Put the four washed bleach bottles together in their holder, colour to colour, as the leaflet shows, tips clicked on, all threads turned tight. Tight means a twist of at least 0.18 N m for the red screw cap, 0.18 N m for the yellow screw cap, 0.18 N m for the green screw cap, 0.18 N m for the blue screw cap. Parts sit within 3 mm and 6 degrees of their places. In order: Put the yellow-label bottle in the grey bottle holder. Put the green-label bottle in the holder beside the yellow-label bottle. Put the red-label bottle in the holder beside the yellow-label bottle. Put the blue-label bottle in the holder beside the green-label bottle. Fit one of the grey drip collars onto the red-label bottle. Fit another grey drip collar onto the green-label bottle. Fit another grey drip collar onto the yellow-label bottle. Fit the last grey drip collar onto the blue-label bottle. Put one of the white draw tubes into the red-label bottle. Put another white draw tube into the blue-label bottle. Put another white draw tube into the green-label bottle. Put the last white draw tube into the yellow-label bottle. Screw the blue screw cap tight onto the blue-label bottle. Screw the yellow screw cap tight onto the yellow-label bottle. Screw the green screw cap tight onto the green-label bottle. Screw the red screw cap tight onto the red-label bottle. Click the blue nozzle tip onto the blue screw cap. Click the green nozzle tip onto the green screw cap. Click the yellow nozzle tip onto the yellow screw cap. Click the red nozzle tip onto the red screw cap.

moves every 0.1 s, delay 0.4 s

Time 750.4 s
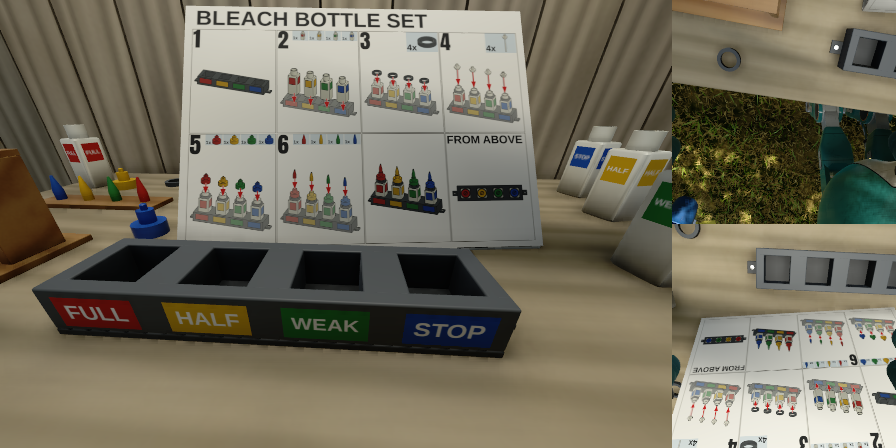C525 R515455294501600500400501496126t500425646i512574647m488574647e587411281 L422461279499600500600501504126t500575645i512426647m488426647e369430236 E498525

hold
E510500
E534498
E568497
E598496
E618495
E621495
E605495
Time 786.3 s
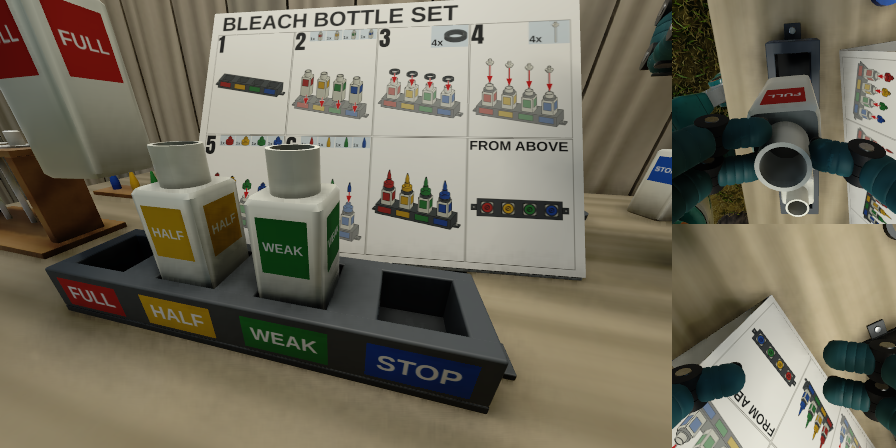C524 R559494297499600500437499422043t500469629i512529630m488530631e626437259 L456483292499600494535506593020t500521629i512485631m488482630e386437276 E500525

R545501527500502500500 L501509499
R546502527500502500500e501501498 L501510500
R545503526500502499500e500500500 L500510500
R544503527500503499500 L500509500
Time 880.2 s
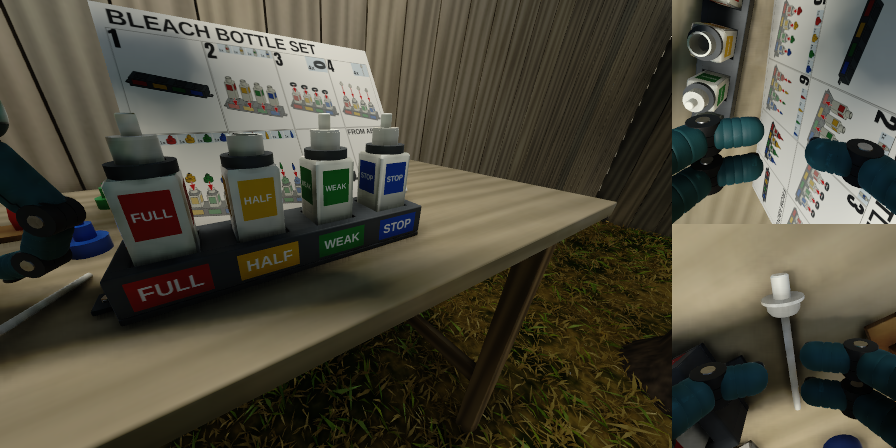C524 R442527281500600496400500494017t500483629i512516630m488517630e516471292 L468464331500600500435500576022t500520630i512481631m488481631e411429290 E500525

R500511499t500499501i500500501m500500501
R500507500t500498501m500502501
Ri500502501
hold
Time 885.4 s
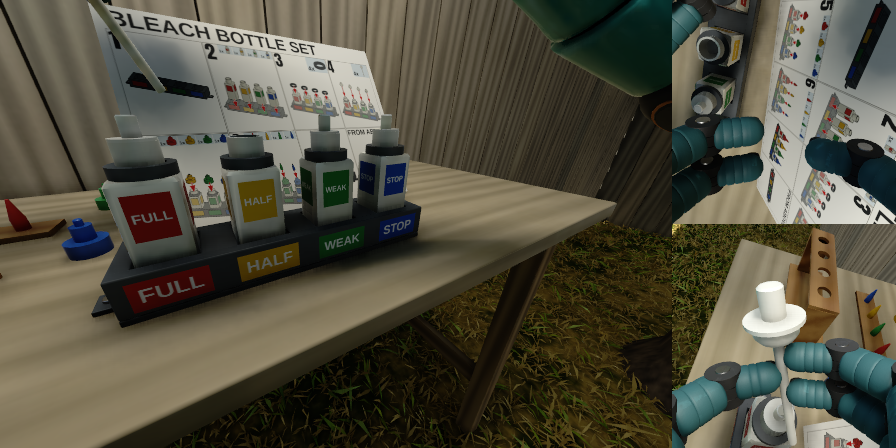C524 R467484292419547465449474582001t500490629i512508630m488508630e574497296 L470462325500600500435500576022t500520630i512481631m488481631e410427289 E500525

R514498516484503509500 L512500475499501500500e502495498
R514499515484503509500 L511502480
R511500512487502507500 L509502486
R508501508492501504500 L506503490
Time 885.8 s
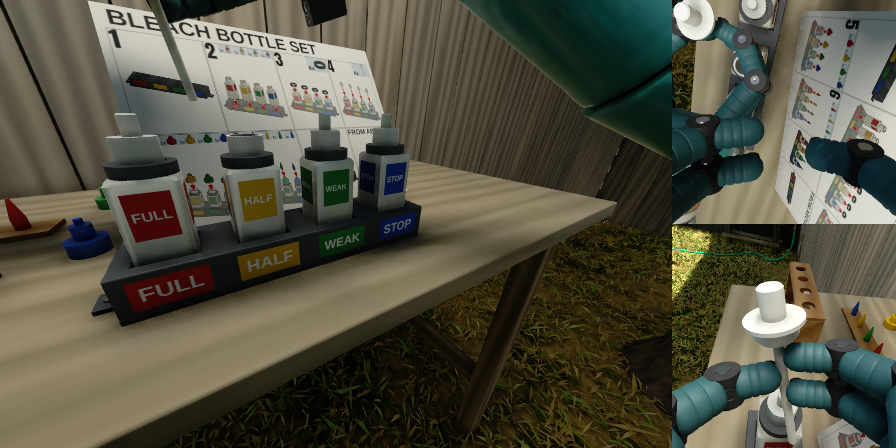C524 R472482297412529462456486589001t500490629i512508630m488508630e579507290 L473458314500600501436499577022t500520630i512481631m488481631e408423286 E500525

R504500504496500502500 L503501495
hold
L500500500
hold
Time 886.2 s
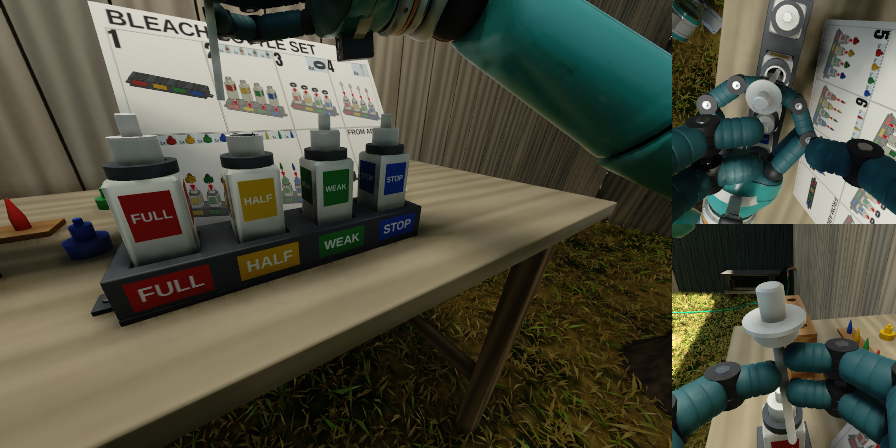C524 R477482303409511461461501592001t500490629i512508630m488508630e580514285 L477459306500600500437500577022t500520630i512481631m488481631e409422286 E500525

hold
R501500500500500496500
R502500500501500493500
R503500500501500492500
R503500500501500492500
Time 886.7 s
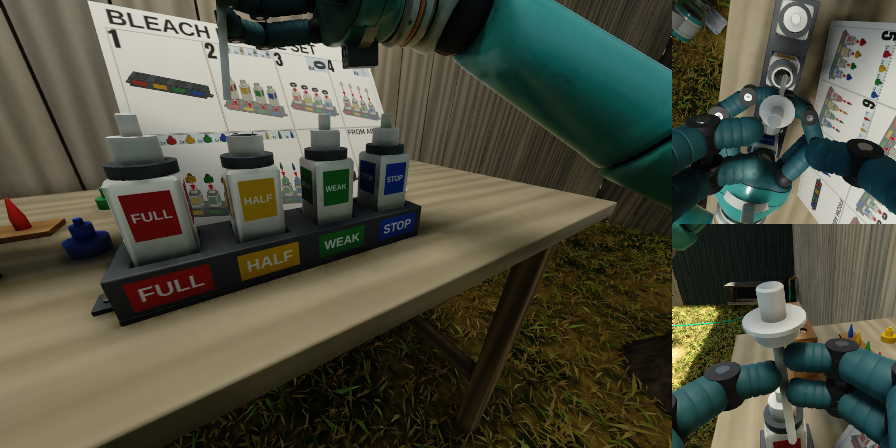C524 R478482304409509461461502592001t500490629i512508630m488508630e580514285 L478459305500600500437500577022t500520630i512481631m488481631e409422286 E500525

hold
R500500500500500498500
R500500500
hold
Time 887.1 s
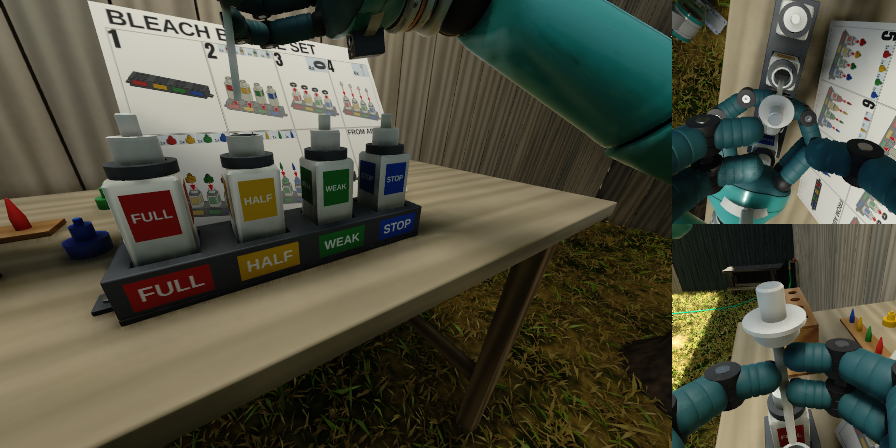C524 R479482304410519461461506592001t500490629i512508630m488508630e582509287 L478459305500600500437500577022t500520630i512481631m488481631e409422286 E500525

L500502500t500496500i500503500m500503500
Rt500505497i500496498m500497499 L501509500499500499500t500496499i500502499m500502499
L502517499498500499500t500497500i500503500m500503500
L501520499498500499500t500499499i500501499m500501499
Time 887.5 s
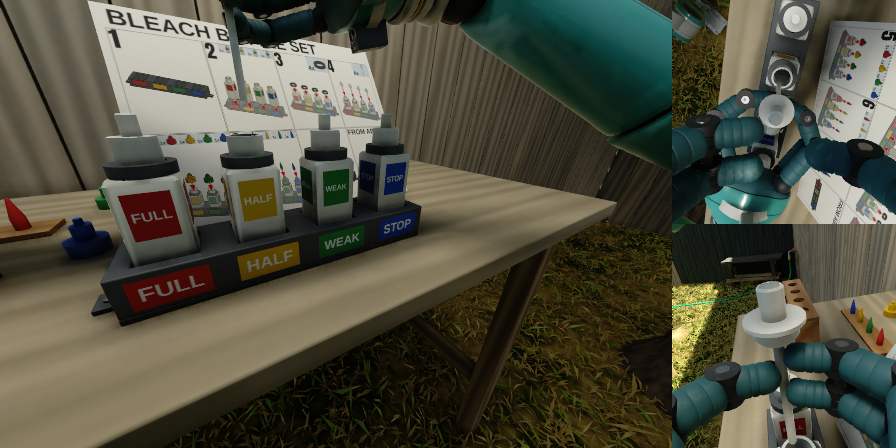C524 R479482304410521461461507592001t500490629i512508630m488508630e582508288 L478459305500600500437500577022t500520630i512481631m488481631e409422286 E500525

L501521499t500498500i500503500m500503500
L500519500t500497500i500505500m500504500
L500516500t500497501m500504501
L500509500t500496500i500505500m500504500
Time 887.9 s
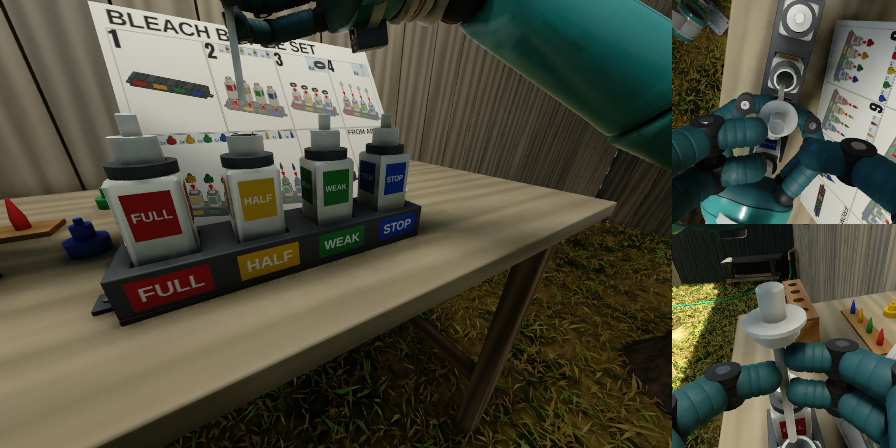C524 R479482304410521461461506592001t500490629i512508630m488509631e582508288 L478465305501600498437502577016t500517629i512484631m488484630e408425287 E500525

Lm500504500
Lt500500499i500501499m500501499
Lt500498498i500503499m500503499
Lt500496497i500504498m500504498
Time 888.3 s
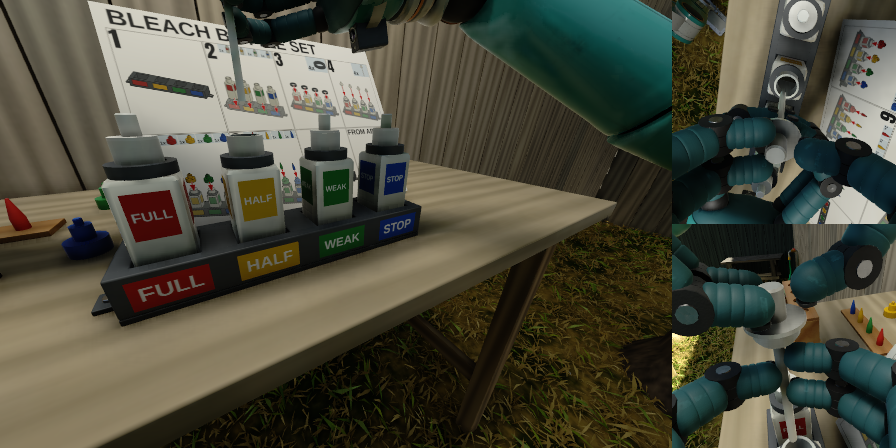C524 R479482304410521461461506592001t500490629i512508630m488509631e582508288 L478472305501600498437503577008t500513630i512488631m488488631e407427288 E500525

Lt500496498
Rt500503498i500496498m500498499 Li500503499
Rt500501500i500499500m500499500 Lt500497499i500503499m500503499
Rt500499500i500501500m500501500
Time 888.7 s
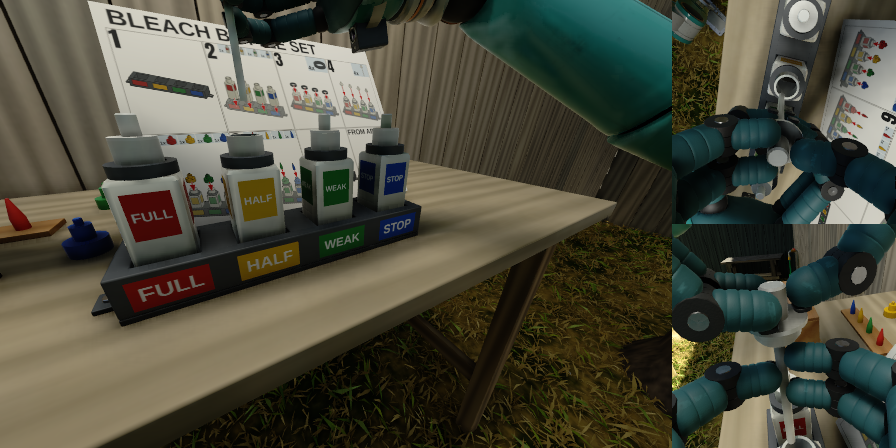C524 R479482304410521461461506592001t500490629i512508630m488508630e582508288 L478472305501600498437503577002t500510628i512492630m488491629e407427288 E500525

R500500500501500501500t500498500i500502500m500502500 Lt500497499
R501500500t500497500i500503500m500504500
R506499503t500496500i500504500m500505500 Lt500498500i500502500m500502500
R513497506t500493500i500508500m500508500 Lt500499500i500501500
R516496507499500499500 Lm500501500
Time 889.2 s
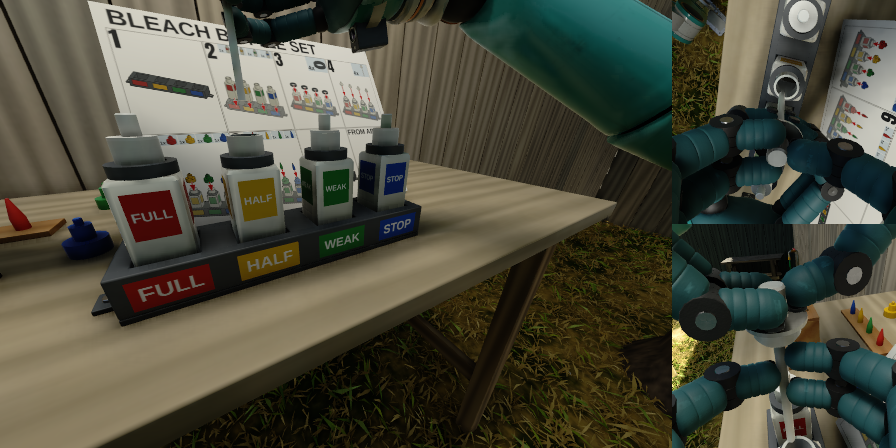C524 R479482304410521461461506592003t500489630i512509631m488509631e582508288 L478472305501600498437503577000t500510628i512493629m488492629e407427288 E500525

R518496508 Lt500500501i500501500
R523495510 Li500499500
R529493513
R534492515
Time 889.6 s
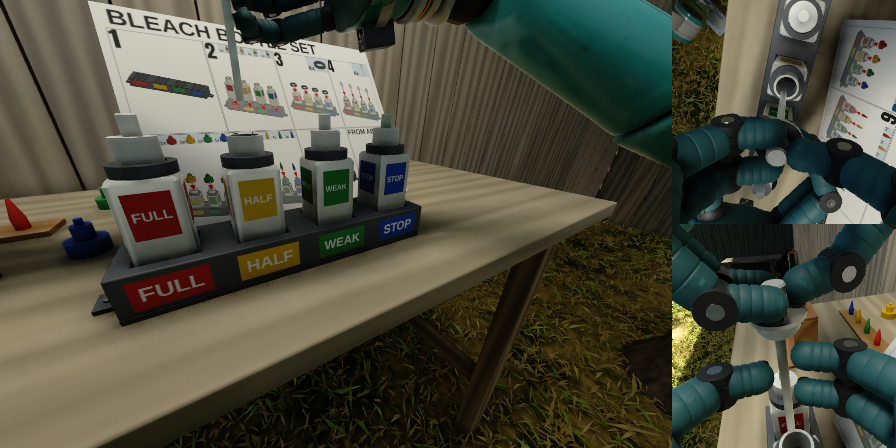C524 R483481305410521461461505592015t500483630i512515631m488515631e585507287 L478472305501600498437503577000t500510628i512493630m488491630e407427288 E500525

R535492516 Lm500501500
R529493513 Lt500500499m500500499
R519495508 Lm500500499
R509497504
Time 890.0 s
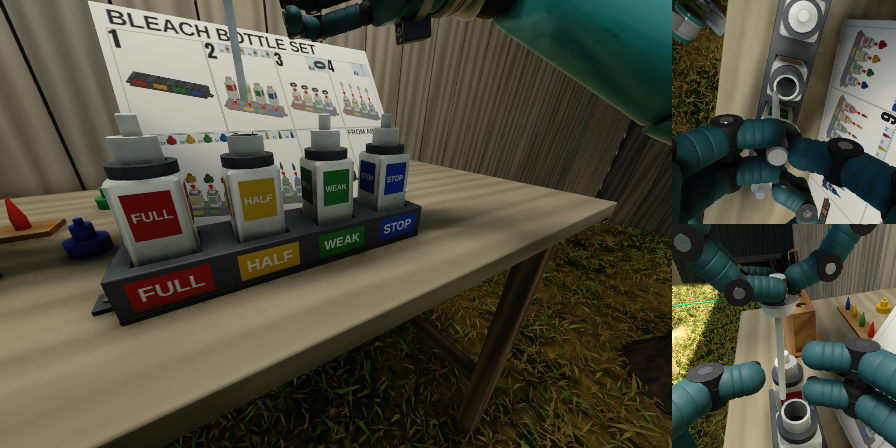C524 R494479310410521461461506592020t500481629i512518631m488518631e590505286 L478472305501600498437503577001t500510629i512492630m488491630e407427288 E500525

Lm500501500
R500500500 Li500501500
hold
L500502500
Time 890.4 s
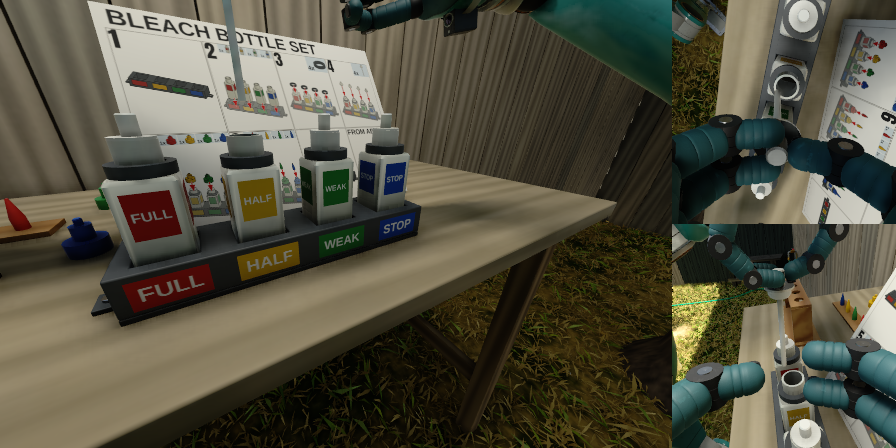C524 R505476315410521461461506592020t500481629i512518631m488518631e594502286 L478472305501600498437503577002t500510629i512492630m488491630e407427288 E500525

L499509500502500501500
L499519501503500502500
L499532501502500502500
L500541501501500501500
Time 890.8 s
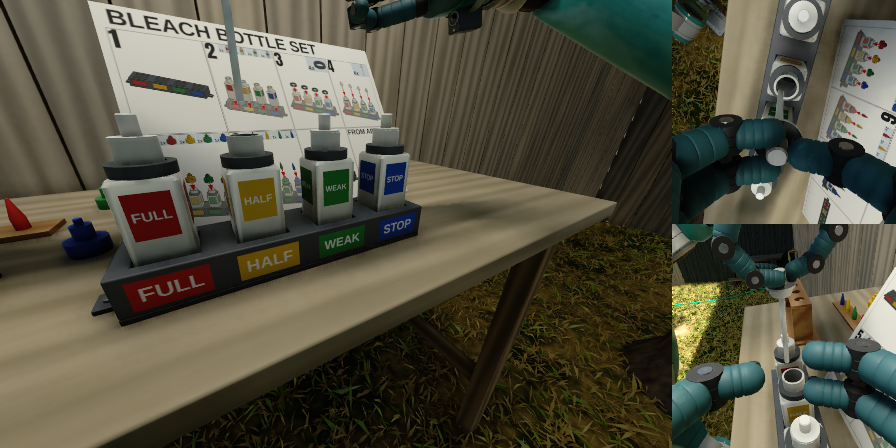C524 R505476315411521461461506592020t500481629i512518631m488518631e594502286 L478472305501600498437503577002t500511629i512493630m488491630e407427288 E500525

L500545500
L500542500
L500533500e499512504
L500522500
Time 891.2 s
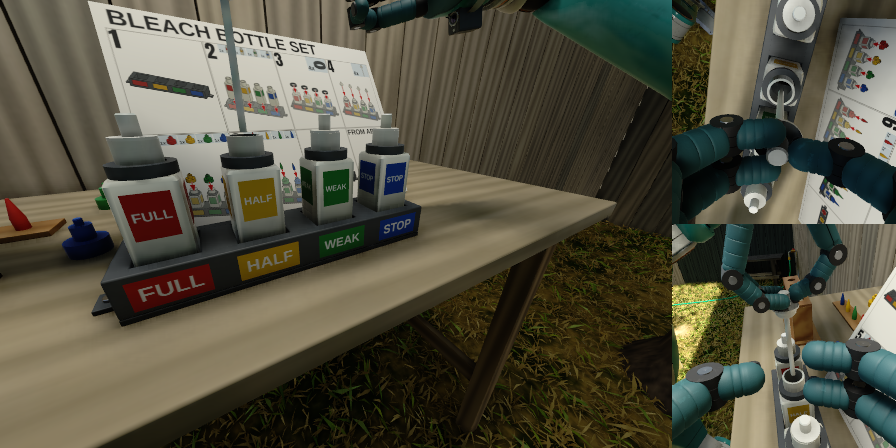C524 R505476315410521461461506592020t500481629i512518631m488518631e594502286 L478485305499600501437499577002t500511629i512493630m488491630e406432290 E500525

L500511500
hold
hold
hold
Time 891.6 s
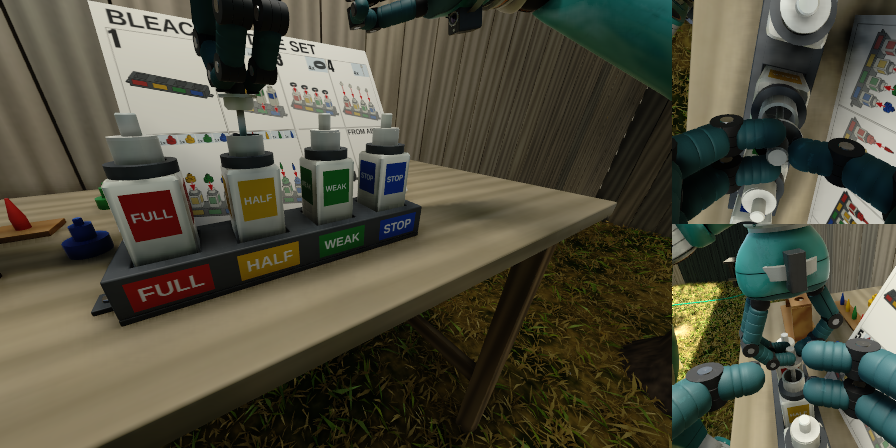C524 R505476315411521461461507592020t500481629i512518631m488518631e594502286 L478498305499600501437499577002t500511629i512493630m488491630e406438292 E500525

R503500500501500497500 L500500500
R506499498503500493500 L501501499501500501500
R514498494505500489500 L501503499
R522498490507500485500 L500505500
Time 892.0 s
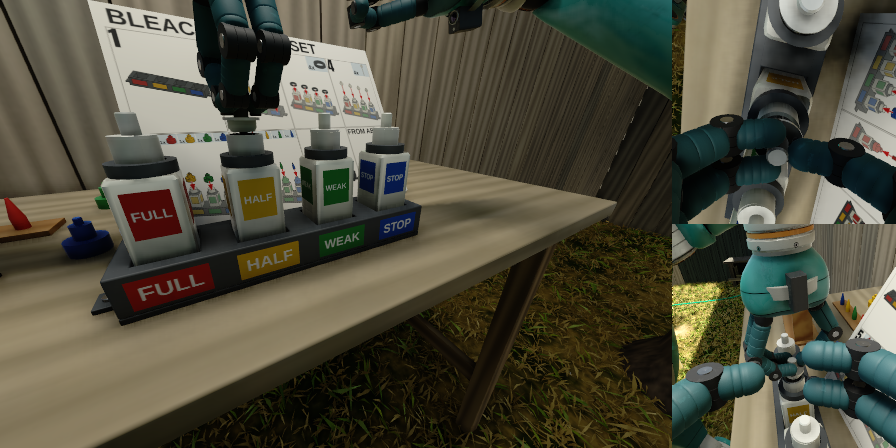C524 R505476315410521461461506592020t500481629i512518631m488518631e594502286 L478500305499600501437499577002t500511629i512493630m488491630e406438292 E500525

R528497489508500484500e525471496 L500506500t500501500i500498500m500499500
R530497488507500483500 L500504500t500504501i500494501m500495501
R530497488507500483500 L500502500500499500500t500506500i500492500m500493500
R529497488507500483500 L500500500t500503501i500495501m500496500
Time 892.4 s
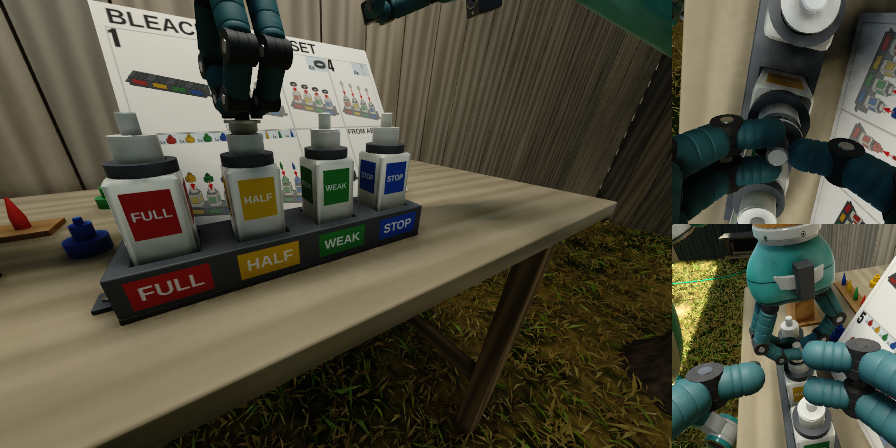C524 R511476313415537463462506592020t500481629i512518631m488518631e600495286 L478501305498600502437498577002t500511629i512493630m488491630e406439292 E500525

R528497488507500483500 L500494500t500510501i500487500m500489500
R528498488508499483500 L497488500t500510501m500489500
R528498488508499483500 L485483501500500499500m500492500
R527498489507500483500e515471490 L470482503499500499500t500504500i500497500
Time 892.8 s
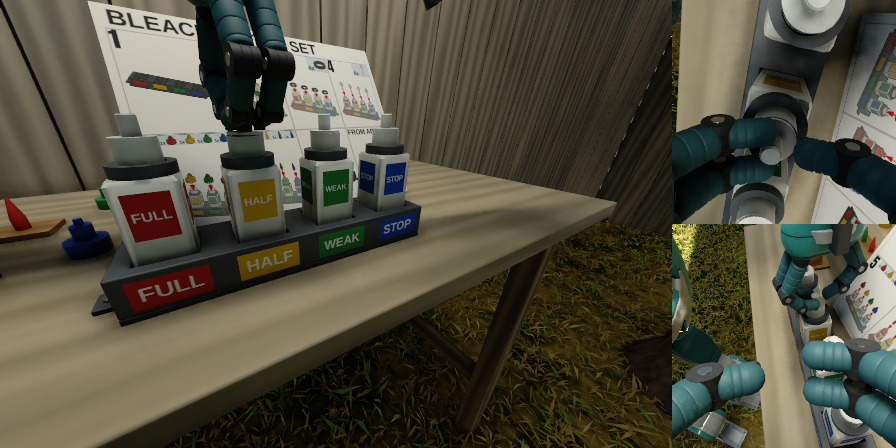C524 R524475307427561469464505593020t500481629i512518631m488518631e609483284 L478503305498600501436498577012t500515629i512486630m488486631e406439292 E500525

R526498489507500483500e516466487 L455487504498500499500t500501499
R526498488507500483500e516465484 L447495502498499498500
R527498488507500483500e514463482 L445505500498499498500
R527498488507500483500e513463480 L447514499498500499500
